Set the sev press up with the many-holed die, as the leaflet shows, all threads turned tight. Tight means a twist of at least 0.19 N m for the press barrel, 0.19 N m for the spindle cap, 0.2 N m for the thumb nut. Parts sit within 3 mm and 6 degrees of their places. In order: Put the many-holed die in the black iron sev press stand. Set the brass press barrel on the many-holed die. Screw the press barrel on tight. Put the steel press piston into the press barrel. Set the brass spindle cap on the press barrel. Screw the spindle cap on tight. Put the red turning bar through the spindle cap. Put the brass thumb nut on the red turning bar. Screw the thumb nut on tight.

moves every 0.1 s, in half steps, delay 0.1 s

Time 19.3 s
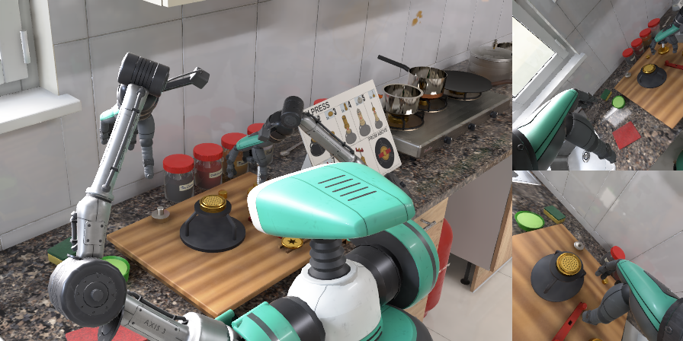C528 R506692610500600499414500551073t515503625i524591626m507592625r490540565l479539559e590697595 L452631509501600500546500411096t515512623i521394624m504394625r487393622l472396602e444647435

R609496547501516498500t500498500i500501500m500499500r499500500l500500501
R605494545500516500500t500503500i500498500m500497500l500501500
R592494540500514500500t500498499i500501500m500499500r500500502l500500501
R575496534501510498500
R551504523501508498500m500501500
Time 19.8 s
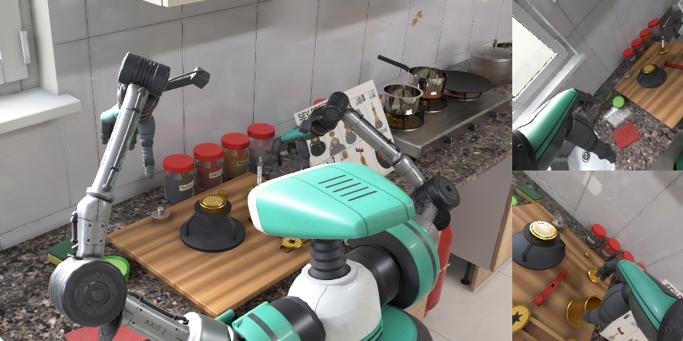C528 R533691621500600500422500563070t515505625i523590625m506590625r490540566l479539559e616693587 L452631509500600500546500411096t515512623i521394624m504394625r487393622l472396602e444647435

R531512514
R515510506
hold
hold
hold
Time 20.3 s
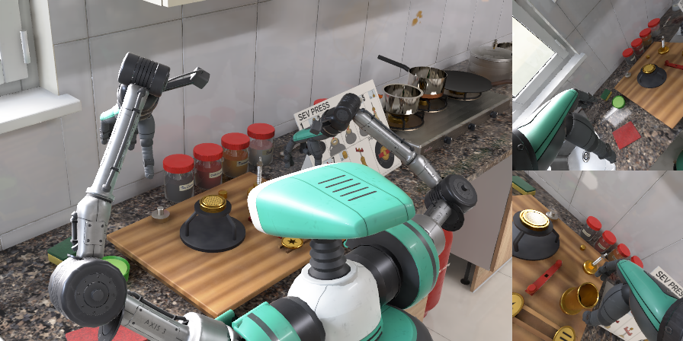C528 R539693624500600500424500565072t515503624i524590626m506590625r490540566l478539559e624689581 L452631509500600500546500411096t515512623i521394624m504394625r487393622l472396602e444647435

R500506500
R501512498
R501522498
R501530498
R501532498
R501530498
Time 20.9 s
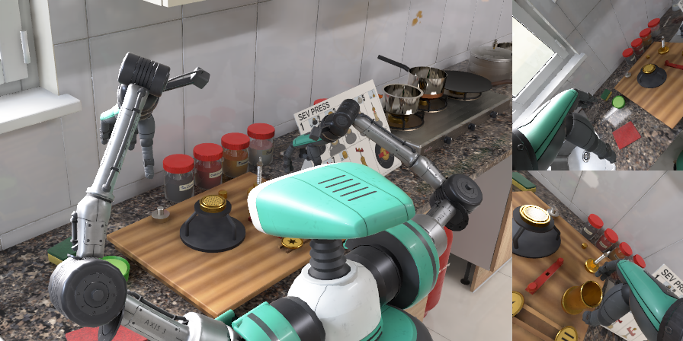C528 R539698624500600500424500565072t515503624i524590626m506590625r490540566l478539559e627687579 L452631509500600500546500411096t515512623i521394624m504394625r487393622l472396602e444647435

R500524500
R500516500t500504500i500498500m500497500
Rt500510500i500492500m500492500
Rt500513500i500489500m500488500
Rt500512500i500489500m500488500
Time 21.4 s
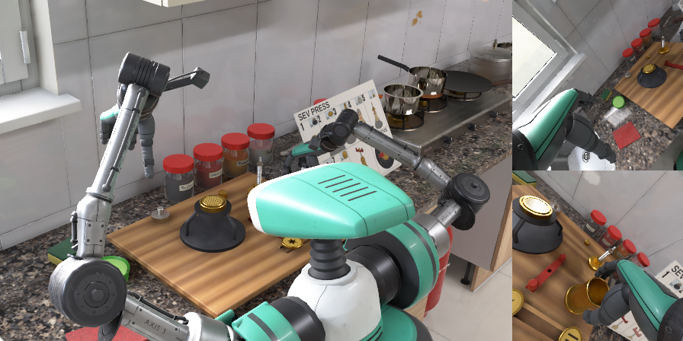C528 R539703624500600500424501565066t515507624i524588626m506587625r490540566l478539559e630685576 L452631509500600500546500411096t515512623i521394624m504394625r487393622l472396602e444647435

R500500500t500503500i500499500m500499500
Rt500510499i500497500m500496499r500500498l501500499
Rt501521497i499492499m500491498r500500497l501500497
Rt502527495i499488499m499487497
Rr500500497
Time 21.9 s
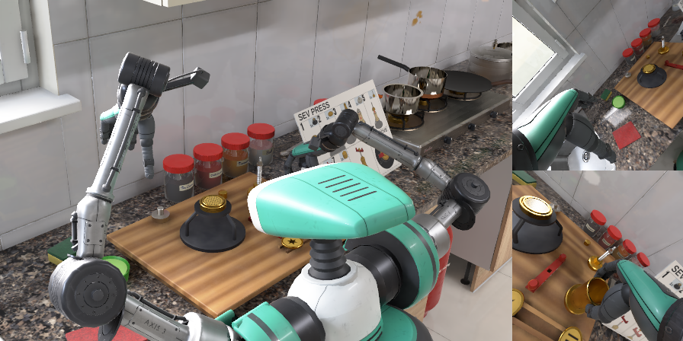C528 R539703624500600500424500565050t515516624i524581626m507581625r490540564l479539557e630685576 L452631509500600500546500411096t515512623i521394624m504394625r487393622l472396602e444647435

Rt502528493i499484497m499483496r500500497l501500498
Rm500483496l501501498
Rr500500497l500501498
Rr500500497l500500498
R501498498
R500490500t501529493i498486498r500501497l500501498
R496480498502498501500
